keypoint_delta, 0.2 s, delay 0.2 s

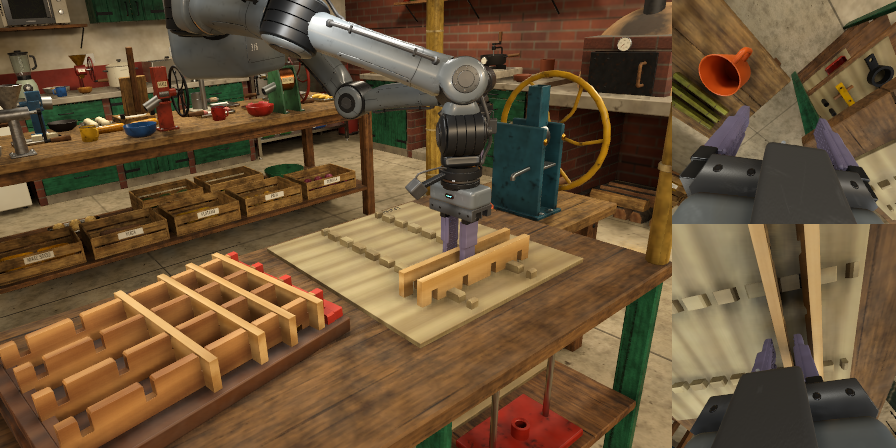R 192 386 827, 0 100 0, 58 0 -81, 28. L 352 367 1335, 0 100 0, -29 0 -96, 94. Base. Camera 435, -2 36 93, 100 6 0

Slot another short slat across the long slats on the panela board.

R500507500516501477483500523 L500500500 B500500500
